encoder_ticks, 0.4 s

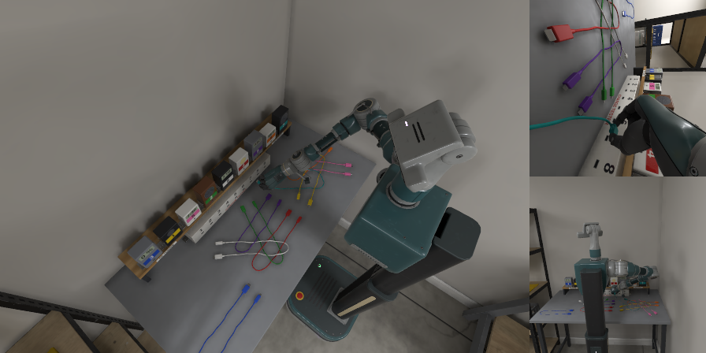R joints 65 49 -107 102 0 -11 10, 533 -57 69, 70 7 -71, -9 100 0, 4, tips 15 34 124, 17 61 125, 6 45 63, -10 42 56, -22 42 51. Torso joints 810. Base. Camera 121 455 1119, 34 -43 -83, -79 -62 0
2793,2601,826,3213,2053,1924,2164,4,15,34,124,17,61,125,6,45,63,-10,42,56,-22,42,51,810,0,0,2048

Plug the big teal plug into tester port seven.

2749,2584,877,3213,2043,1863,2178,0,17,47,120,18,49,122,6,45,62,-11,44,55,-22,41,51,810,0,0,2048
